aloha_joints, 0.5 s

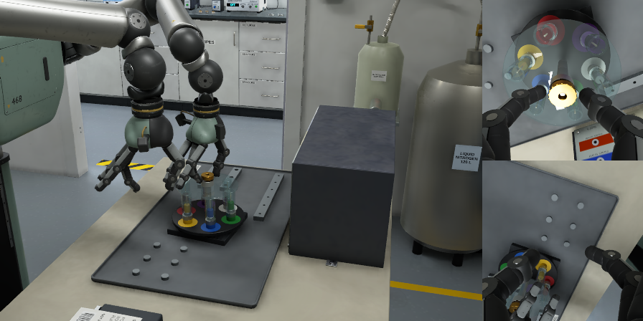R joints 128 29 -124 96 -73 31 -52, 558 -194 206, 0 0 -100, -91 -41 0, 49, tips 0 -34 144, 23 100 132, 0 32 146, -23 100 131. L joints 114 3 -117 74 -72 30 43, 593 14 145, 0 0 -100, 45 89 0, 36, tips 0 28 145, 23 -102 129, 0 -26 147, -23 -102 129. Torso joints 725. Base. Camera 1036 -1081 670, -29 88 -38, 95 31 0
[1.986, 0.060, -2.037, 1.296, -1.259, 0.515, 0.754, 0.28, 0.000, 0.028, 0.145, 0.023, -0.102, 0.129, 0.000, -0.026, 0.147, -0.023, -0.102, 0.129, 2.237, 0.500, -2.164, 1.678, -1.271, 0.544, -0.911, 0.39, 0.000, -0.034, 0.144, 0.023, 0.100, 0.132, 0.000, 0.032, 0.146, -0.023, 0.100, 0.131, 0.725, 0.000, 0.000, 0.000]

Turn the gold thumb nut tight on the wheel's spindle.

[2.004, 0.055, -2.072, 1.303, -1.222, 0.546, 0.540, 0.11, 0.000, 0.016, 0.143, 0.023, -0.100, 0.131, 0.000, -0.009, 0.143, -0.023, -0.100, 0.131, 2.237, 0.500, -2.163, 1.678, -1.271, 0.544, -0.911, 0.39, 0.000, -0.034, 0.144, 0.023, 0.103, 0.129, 0.000, 0.033, 0.146, -0.023, 0.104, 0.128, 0.725, 0.000, 0.000, 0.000]
